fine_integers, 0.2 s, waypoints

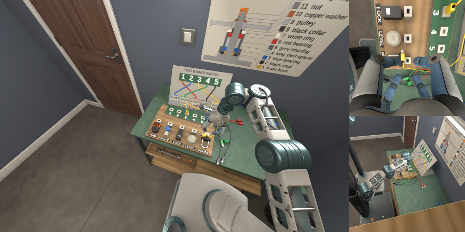R 422 112 135, -1 12 -99, 72 -69 -9, 51, tips 0 -35 158, 35 0 157, 0 35 157, -35 0 157. Base. Head 20 52. Camera 11 188 706, 58 21 -79, 33 -94 0
42183,11219,13533,-27888,-11768,-643,5061,0,-3467,15772,3483,0,15749,0,3494,15731,-3482,0,15733,0,0,0,3406,9084

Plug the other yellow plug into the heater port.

41755,11335,13358,-26086,-11306,-1509,5052,0,-3463,15775,3516,0,15757,0,3547,15729,-3541,0,15742,3,0,5,3403,9084
